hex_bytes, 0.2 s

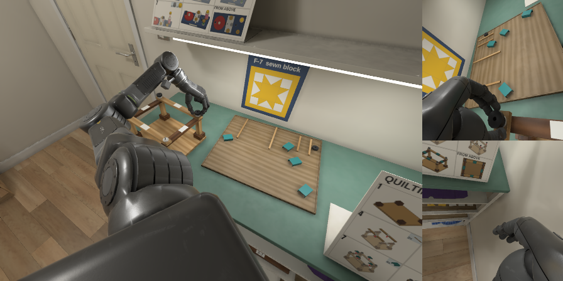R 430 414 -279, -24 97 -8, 92 26 30, 96, tips 15 -12 123, 21 106 124, 4 106 125, -13 107 122, -28 104 102. L -61 448 609, 0 100 0, -100 0 6, 26, tips 16 -27 125, 24 -67 125, 7 -67 125, -10 -42 56, -22 -42 51. Base. Head 62 46. Camera 618, 0 72 70, 100 0 0

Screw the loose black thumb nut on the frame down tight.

7FC8058028008008000008008008008008008008008008008008008008008008008048007FE7FD7FE2BAAD77FF811800800800800800800800800800800800800800800800800800800
